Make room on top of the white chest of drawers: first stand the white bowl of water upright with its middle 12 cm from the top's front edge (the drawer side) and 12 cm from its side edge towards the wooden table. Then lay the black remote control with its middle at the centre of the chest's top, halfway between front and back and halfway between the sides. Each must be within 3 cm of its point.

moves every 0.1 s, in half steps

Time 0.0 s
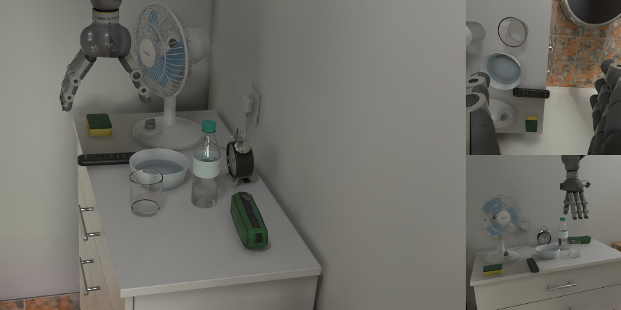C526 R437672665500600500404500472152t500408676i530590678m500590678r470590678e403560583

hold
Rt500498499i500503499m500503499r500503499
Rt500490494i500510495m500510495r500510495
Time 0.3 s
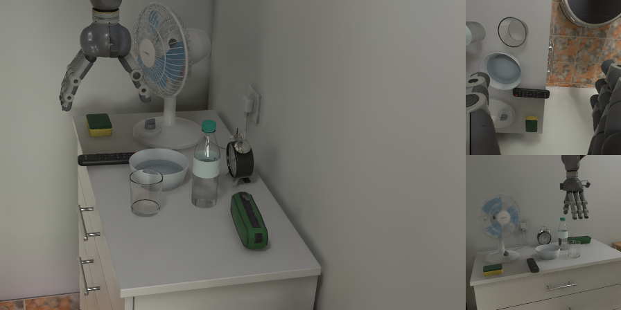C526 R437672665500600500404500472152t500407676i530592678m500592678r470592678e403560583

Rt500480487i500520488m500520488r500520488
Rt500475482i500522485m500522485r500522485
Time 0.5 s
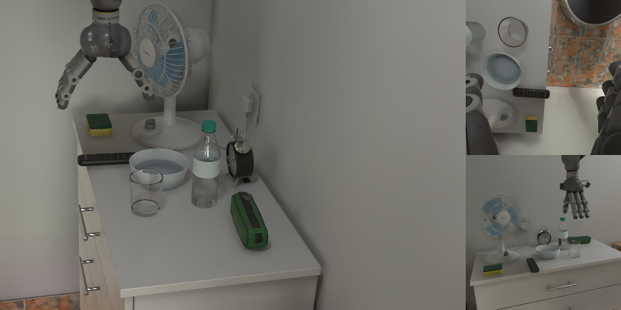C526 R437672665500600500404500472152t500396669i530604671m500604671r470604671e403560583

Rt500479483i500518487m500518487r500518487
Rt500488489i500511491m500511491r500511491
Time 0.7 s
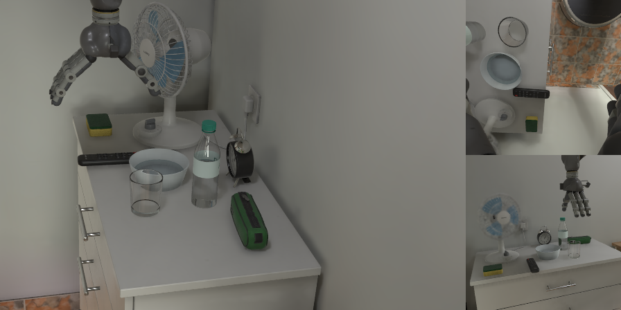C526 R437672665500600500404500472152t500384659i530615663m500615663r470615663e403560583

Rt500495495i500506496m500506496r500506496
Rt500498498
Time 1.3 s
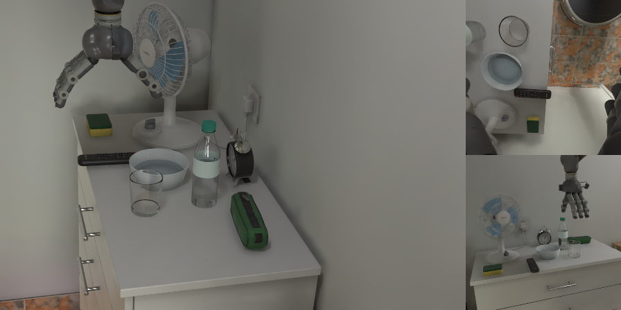C526 R439674667500600500404500473152t500389663i530608667m500608667r470608667e405561584

R528542530500508500500t500506505i500494505m500494505r500494505
R536554539500512500500t500501500i500499500m500499500r500499500
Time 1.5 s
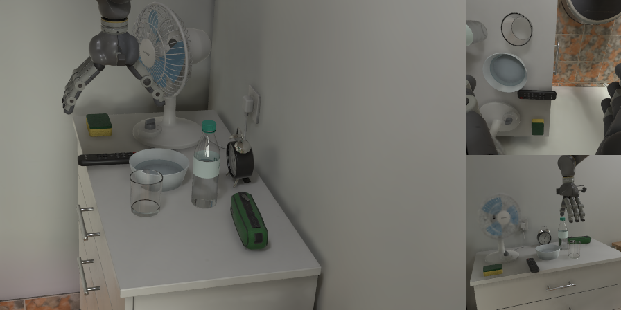C526 R442680670500600500403500476152t500392666i530605669m500605669r470605669e409564588

R541562547500514500500t500505503i500497502m500497502r500497502
R546564551502518499500t500501500i500499500m500499500r500499500
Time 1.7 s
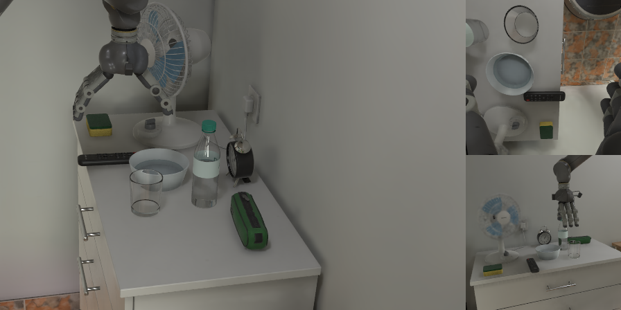C526 R447687676499600499402499482152t500394667i530604669m500604669r470604669e415570593

R548562550502520499500t500504503i500497502m500497502r500497502
R548562550502518499500t500509505i500494503m500494503r500494503
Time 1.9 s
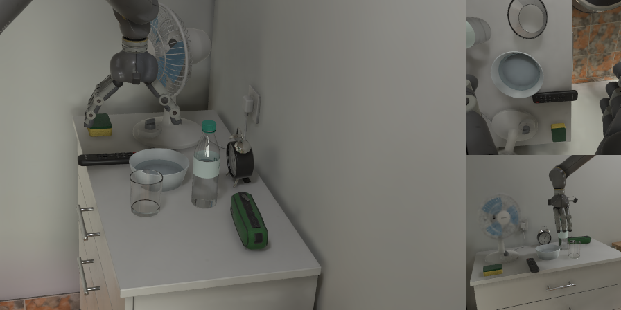C526 R453694681499600499401499490152t500395668i530603670m500603670r470603670e420577599

R550562554501516497500t500514507i500492504m500492504r500492504
R549562552501516497500t500511505
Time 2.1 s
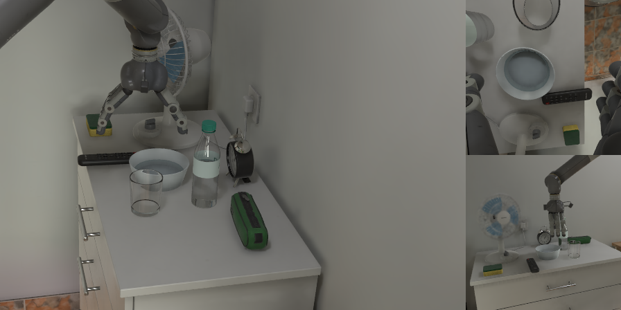C526 R458701687499600499400499496152t500403672i530597673m500597673r470597673e424584606

R545564550502514499500t500505503i500497502m500497502r500497502
R538566542502510499500t500499500i500501500m500501500r500501500
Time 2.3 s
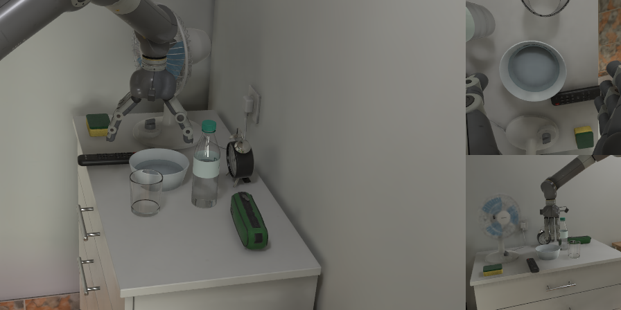C526 R463708693499600499400499501152t500406673i530596674m500596674r470596674e427592612

R533564534t500489495i500507497m500507497r500507497
R522550524
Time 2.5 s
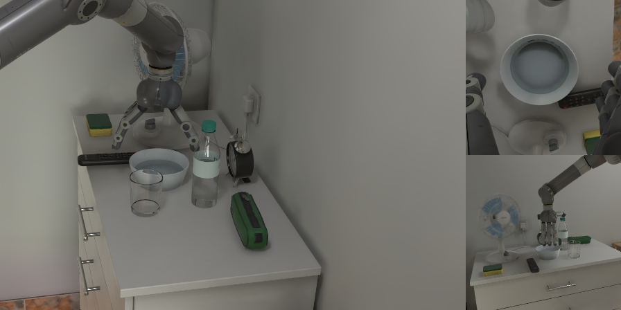C526 R466716696499600499400499503152t500401671i530600672m500600672r470600672e429600616

R513534513503500498500
R506518506
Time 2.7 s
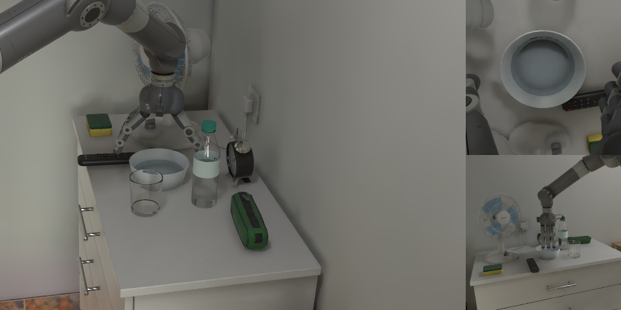C526 R467719697499600500400499503152t500396669i530602671m500602671r470602671e430604618

R501506502
hold
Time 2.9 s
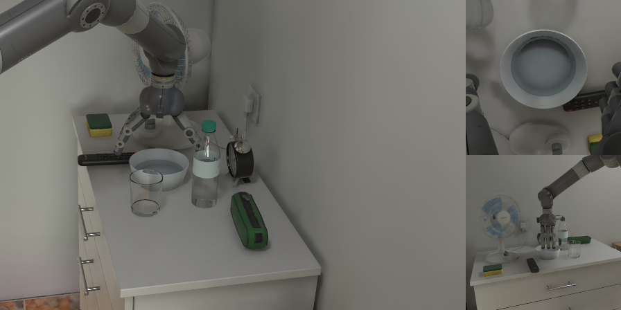C526 R467719697500600500400500503152t500395668i530603671m500603671r470603671e430604618

hold
R500502500
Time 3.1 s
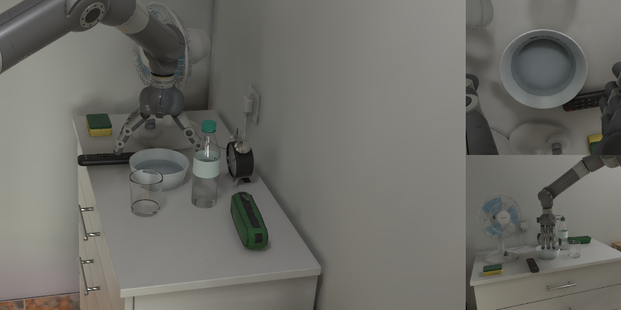C526 R467719697500600500400500503152t500395668i530603671m500603671r470603671e430604618

R499510503
R499522506e506518506
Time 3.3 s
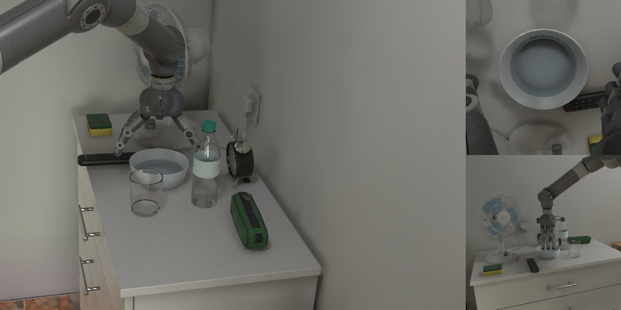C526 R467721698500600500400500502152t500395668i530603671m500603671r470603671e430605619

R500538507e508528509
R500546504e507530512
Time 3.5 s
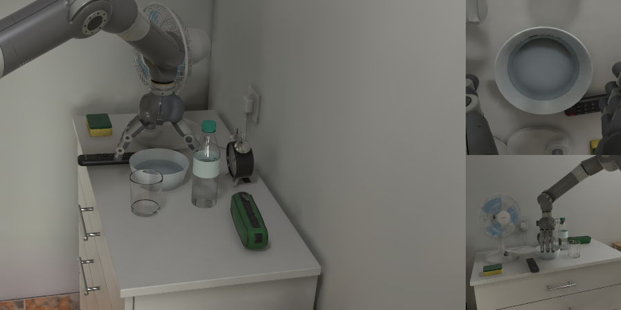C526 R467725699500600500400500503152t500395668i530603671m500603671r470603671e431608620

R499542503e505524508
R498530501e505518504
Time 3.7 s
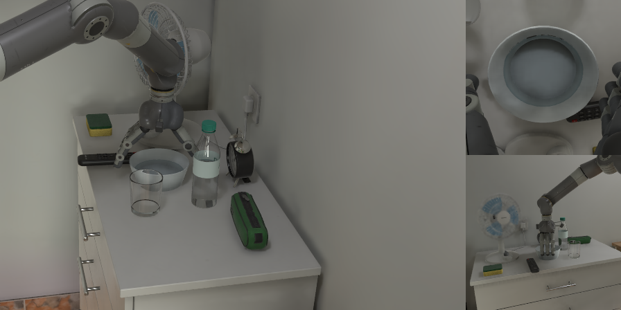C526 R467730699500600500400500503152t500395668i530603671m500603671r470603671e432611621

R500514500e503508501
hold
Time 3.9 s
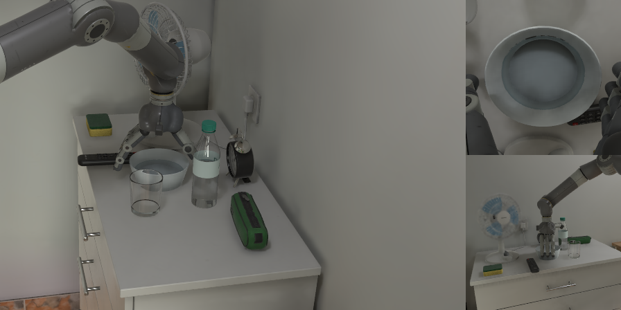C526 R467731699500600500400500502152t500395668i530603671m500603671r470603671e432612621

hold
hold
Rt500504503i500495503m500495503r500495503
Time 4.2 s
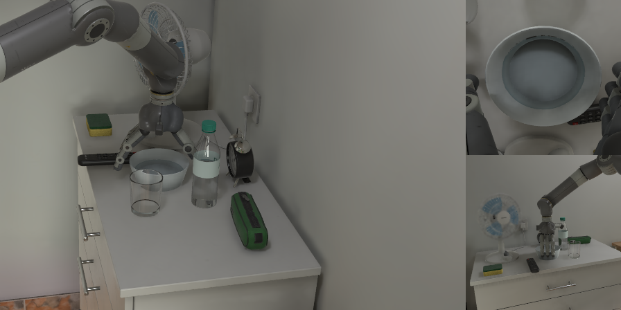C526 R467731699500600500400500503152t500395668i530603671m500603671r470603671e432612621

Rt500505504
Rt500506503i500495503m500495503r500495503
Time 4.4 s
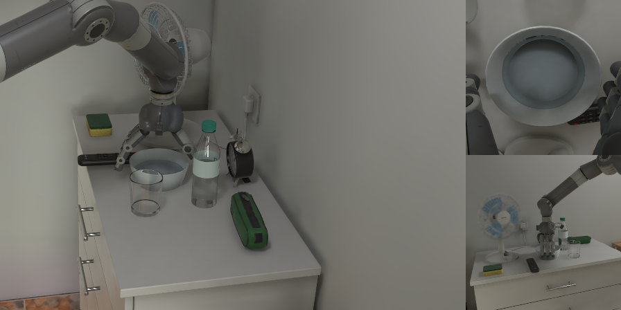C526 R467731699500600500400500503152t500397670i530599673m500599673r470599673e432612621

Rt500508505i500496503m500496503r500496503
Rt500508505i500496503m500496503r500496503
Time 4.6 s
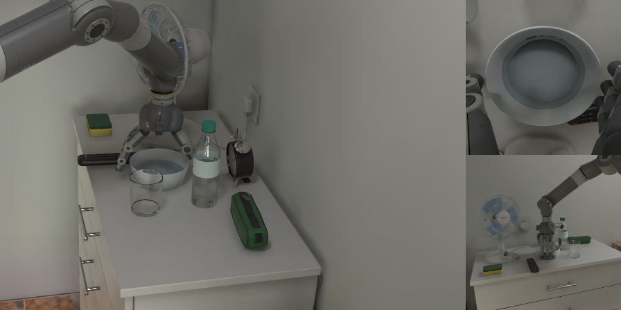C526 R467731699500600500400500503152t500401672i530597674m500597674r470597674e432612621

Rt500505503i500495503m500495503r500495503
Rt500507502i500494503m500494503r500494503
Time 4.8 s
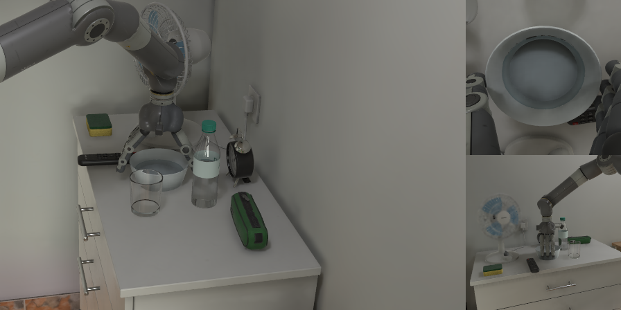C526 R467731699500600500400500503152t500405675i530595676m500595676r470595676e432612621

Rt500506501i500493502m500493502r500493502
Rt500502500
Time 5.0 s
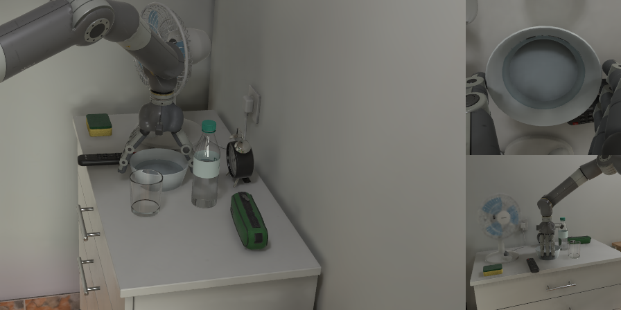C526 R467731699500600500400500503152t500409676i530591678m500591678r470591678e432612621

Rt500494498i500495501m500501500r500495501
R500500500499500498500i500495500r500495500
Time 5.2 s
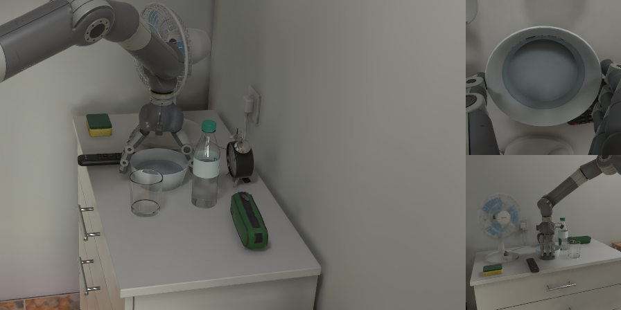C526 R467731699500600500400500503152t500407675i530587678m500590677r470587678e432612621

hold
Ri500496500r500496500
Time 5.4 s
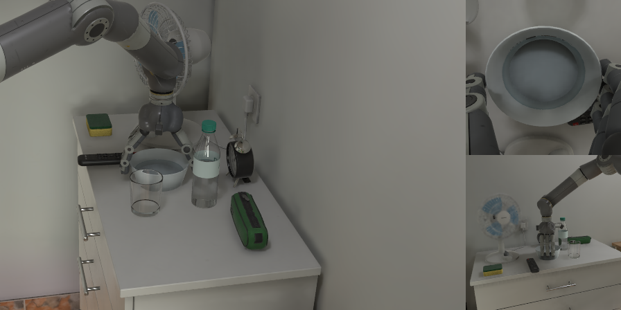C526 R467731699501600500400501502152t500403674i530583678m500592677r470583678e432612621

Ri500496500r500496500
Ri500496500r500496500
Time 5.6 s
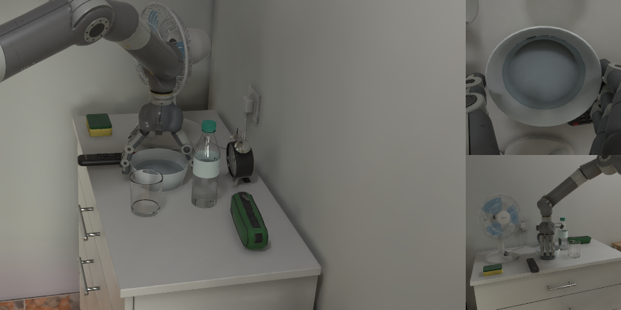C526 R467731699501600500400501502152t500403674i530581679m500592677r470581679e432612621

Ri500496500r500496500
Ri500496500r500501500
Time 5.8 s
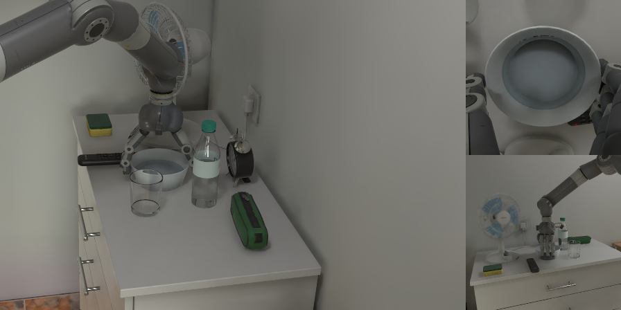C526 R467731699501600500400501503152t500403674i530579679m500592677r470579678e432612621

Ri500496500
Rt500502501i500501500m500498501r500501500
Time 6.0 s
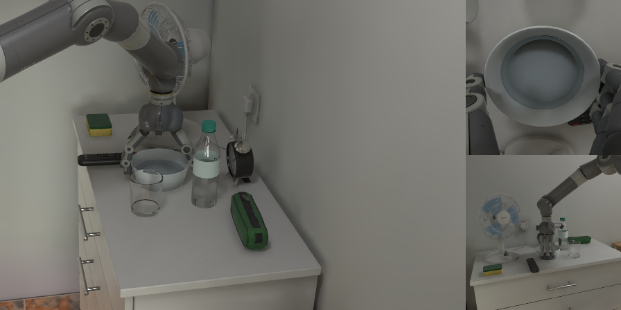C526 R467731699501600500400501503152t500403674i530576679m500592677r470580678e432612621

Rt500513506i500498501m500494503r500494501
Rt500523509i500492502m500489504r500489502
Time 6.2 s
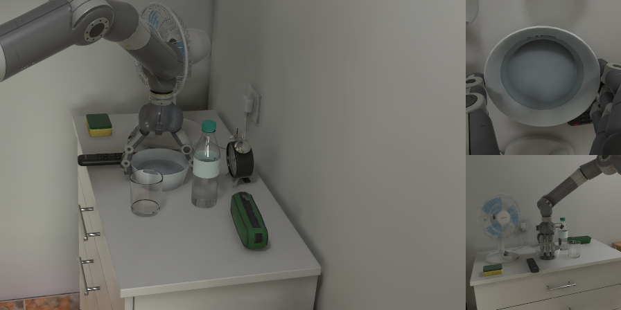C526 R468731699501600500400501503152t500405675i530577679m500590678r470579679e432612621

Rt500529509i500487502m500486504r500486502
Ri500486502m500486504
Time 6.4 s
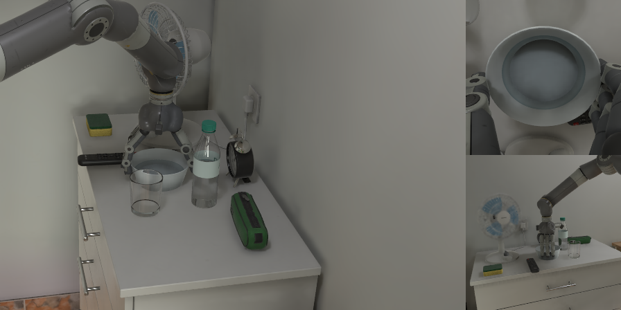C526 R467731699501600500400501503152t500409677i530576679m500589679r470577679e432612621

Rm500486504r500487502
hold
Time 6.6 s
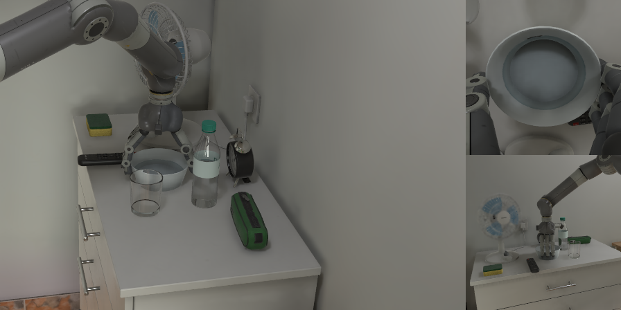C526 R467731699501600500400501503152t500409677i530576679m500588679r470577678e432612621

hold
R496488498
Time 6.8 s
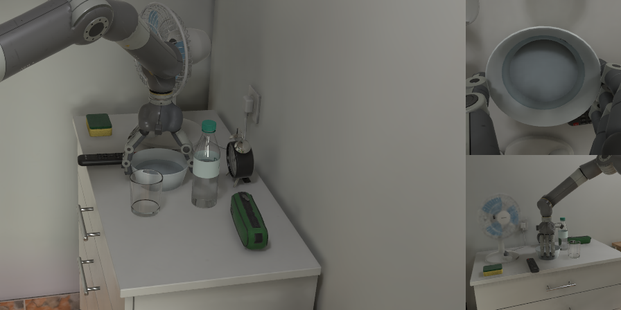C526 R467731699501600500400501503152t500409677i530576679m500588679r470577678e432612621

R492476495
R489456493
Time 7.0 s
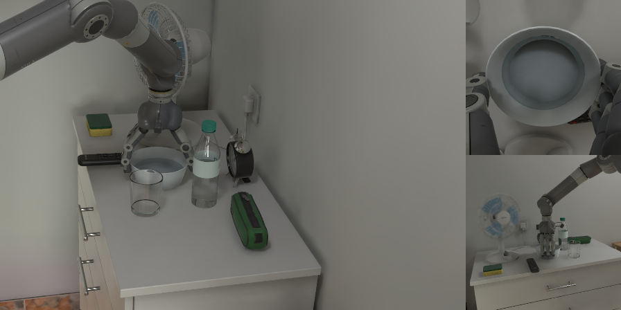C526 R467729698501600500400501502152t500409677i530576679m500588679r470577678e431609621

R484438489
R482420486
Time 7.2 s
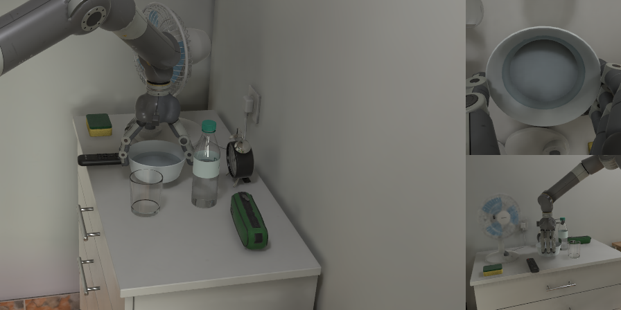C526 R465722697501600500400501502152t500409677i530576679m500588679r470577678e430604618

R477414479
R477416467
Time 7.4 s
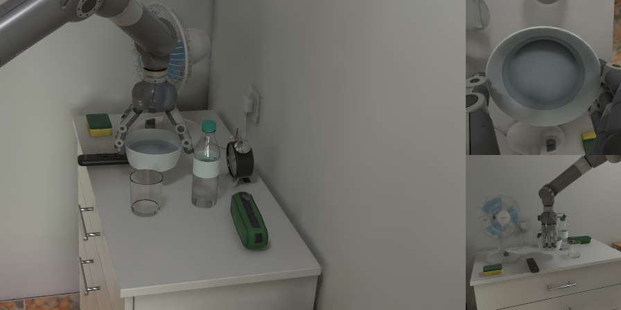C526 R463713695501600500400501502152t500409677i530576679m500588679r470577678e428597615

R478422453499500503500
R482436436t500523507i500487502e486438440
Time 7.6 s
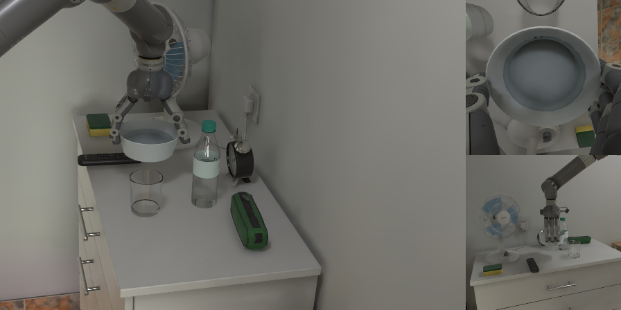C526 R460705690501600500400501502152t500409677i530576679m500588679r470577678e425589610

R485450422e487440433
R490468412
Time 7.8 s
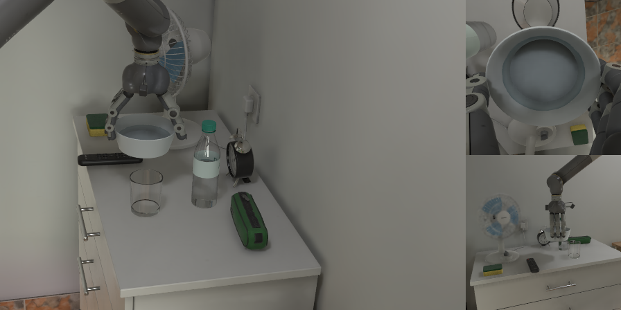C526 R458699682500600500400500502152t500409676i530576679m500588679r470577678e424582602

R495482404
R501492403
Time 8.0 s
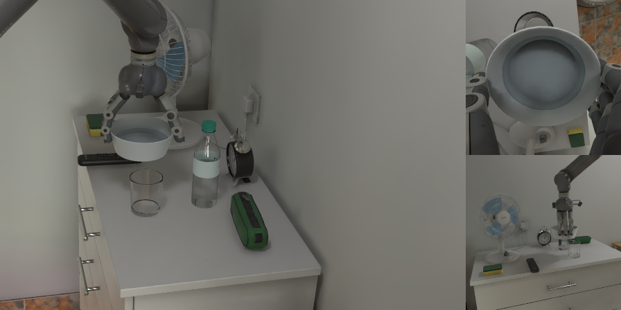C526 R458697671500600500400500502152t500409676i530575679m500588679r470576678e422576595

R510498402
R518502404
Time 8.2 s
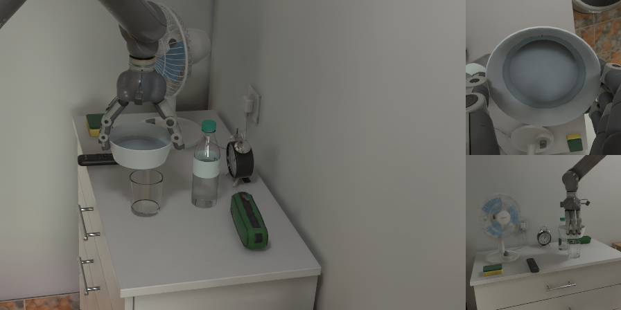C526 R459697660500600501400500502152t500409676i530575679m500588679r470576678e420572588

R527504408
R538508410
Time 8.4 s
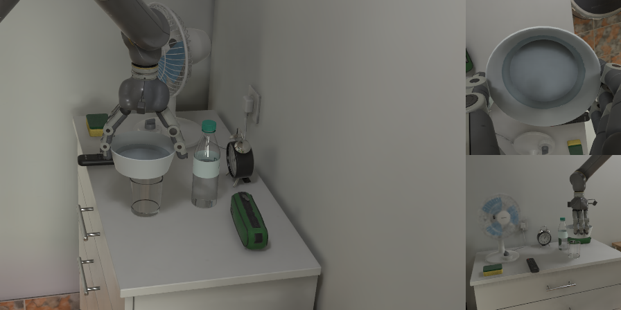C526 R462698650500600500400500502152t500409676i530575679m500588679r470576678e419570582

R545512413
R548518418e508502471
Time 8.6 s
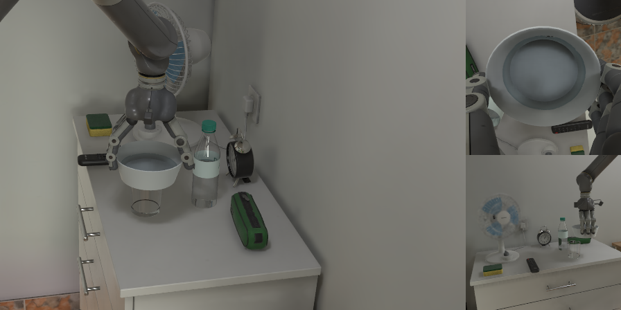C526 R467699640500600500400500502152t500409676i530575679m500588679r470576678e420569578

R550526424e509506485
R542540427e516512492
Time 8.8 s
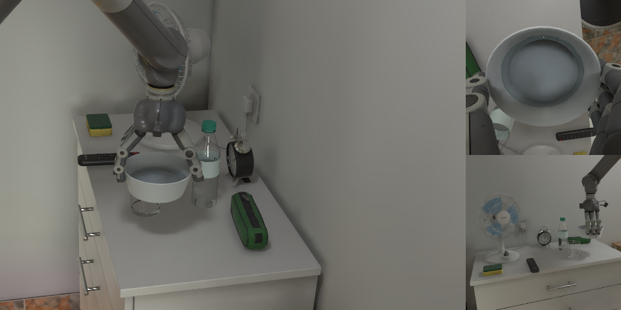C526 R472702631499600500400499502152t500409676i530575679m500588679r470576678e421570576

R535554431e526518489
R522566441500500500500e533528489
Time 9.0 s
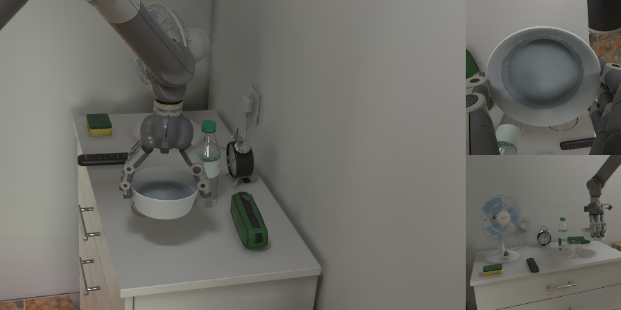C526 R476709623499600500400499502152t500409676i530575679m500588679r470576678e424572574

R510572451t500522507r500487503
R499568465
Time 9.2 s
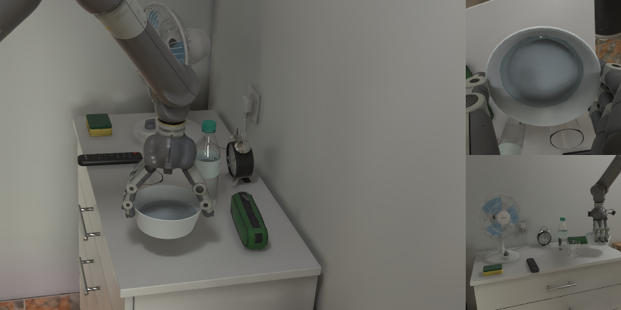C526 R478717618499600500400499502152t500409676i530575679m500588679r470576678e428576573

R495556477
R494540487
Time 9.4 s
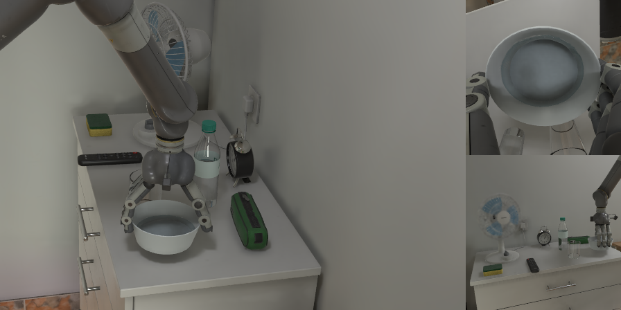C526 R477724615499600500400499502152t500409676i530575679m500587679r470576679e431579573

R495526492
R497512495
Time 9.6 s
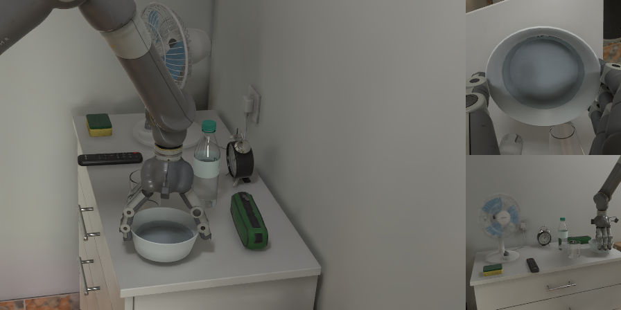C526 R477728614499600500400499502152t500409676i530575679m500587679r470576679e432580573

hold
hold
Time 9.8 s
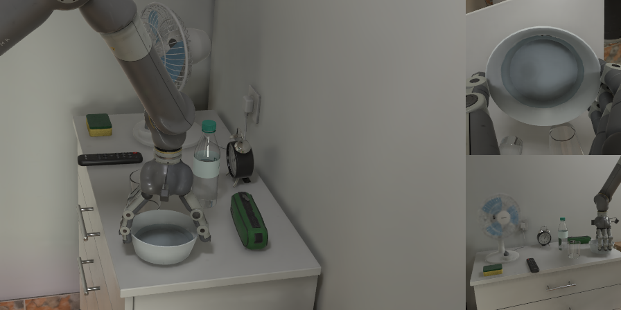C526 R477728614499600500400499502152t500409676i530575679m500587679r470576679e433581574

hold
hold
